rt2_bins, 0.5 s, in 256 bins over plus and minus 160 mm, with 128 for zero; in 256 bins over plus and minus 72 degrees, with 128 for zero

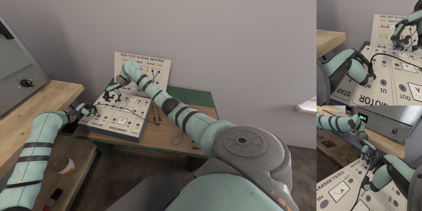R 580 -106 173, -40 25 -88, 53 85 0, 12, tips 14 22 90, 14 57 92, 5 37 63. L 612 -18 123, -15 -73 -67, -98 21 0, 2, tips 15 -29 90, 15 -50 92, 5 -38 53. Base. Head -36 41. Camera 144 -49 612, 50 -44 -75, -57 -81 9

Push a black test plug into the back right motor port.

0 128 128 128 128 128 128 217 128 128 128 128 128 128 128 128 128 126 129 120 127 130 128 255 128 128 128 128 128 128 128 128 128 128 128 128 128 128
